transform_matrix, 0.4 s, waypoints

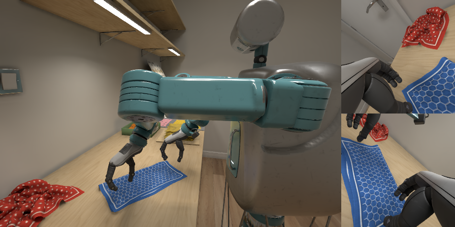R 380 -67 857, 2 4 -100, 100 -9 2, 48, tips 15 15 124, 21 78 125, 4 78 125. L 516 140 857, -2 5 -100, -55 -84 -3, 47, tips 15 -16 124, 21 -78 125, 4 -78 125. Base. Camera 251 617 1220, 19 -96 -22, -98 -20 1
right matrix: 0.086 0.996 0.020 0.380 0.996 -0.086 0.036 -0.067 0.038 0.017 -0.999 0.857; gripper: 0.048; thumb: 0.015 0.015 0.124; index: 0.021 0.078 0.125; middle: 0.004 0.078 0.125
left matrix: 0.837 -0.546 -0.022 0.516 -0.545 -0.837 0.049 0.140 -0.046 -0.029 -0.999 0.857; gripper: 0.047; thumb: 0.015 -0.016 0.124; index: 0.021 -0.078 0.125; middle: 0.004 -0.078 0.125
base: 0.000 0.000 0.000

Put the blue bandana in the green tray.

right matrix: -0.368 0.929 -0.034 0.451 0.925 0.369 0.089 -0.050 0.095 0.001 -0.995 0.857
left matrix: 0.781 -0.623 0.043 0.478 -0.623 -0.782 -0.011 0.096 0.040 -0.018 -0.999 0.857
